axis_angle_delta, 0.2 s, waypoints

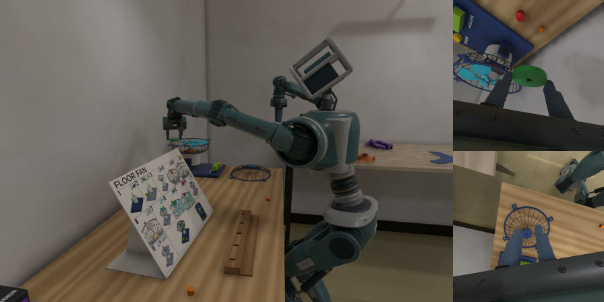R 372 -300 321, -1 0 -100, -80 60 1, 22. L 731 161 256, 46 -35 -82, 61 79 0, 52. Base. Camera -284 1115 507, 57 -79 -23, -81 -58 0

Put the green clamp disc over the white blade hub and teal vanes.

right position: 0.0 0.0 0.0; rotation: -0.78 -0.62 -0.02 0.4
left position: 0.0 0.0 0.0; rotation: -0.17 -0.05 0.98 0.3; gripper: 4.3
base: 1.7 -3.5 0.0
